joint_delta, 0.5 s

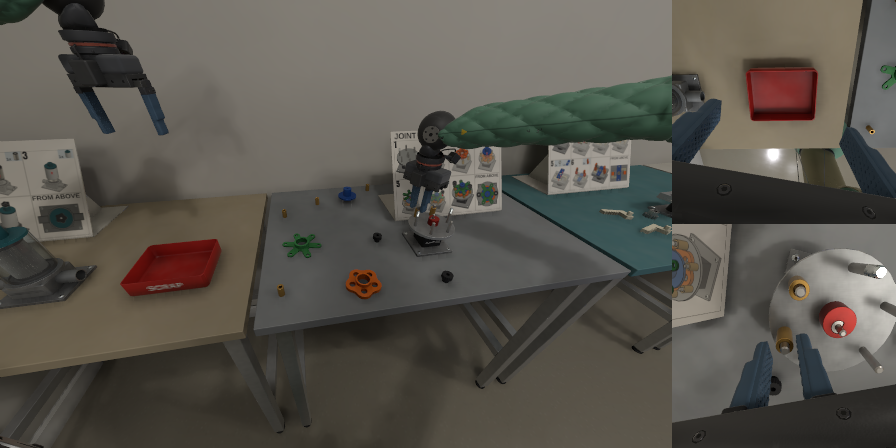R joints 118 36 -116 105 -70 76 106, 751 -115 111, 0 0 -100, -69 -73 0, 24. L joints 2 115 19 112 121 -98 35, 555 523 343, 0 1 -100, 11 -99 -1, 110. Torso joints 555. Base. Camera 147 19 451, 80 15 -58, 19 -98 0

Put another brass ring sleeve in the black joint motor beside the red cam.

R491416519426529506513510 L499500500499500500500500 B500500500
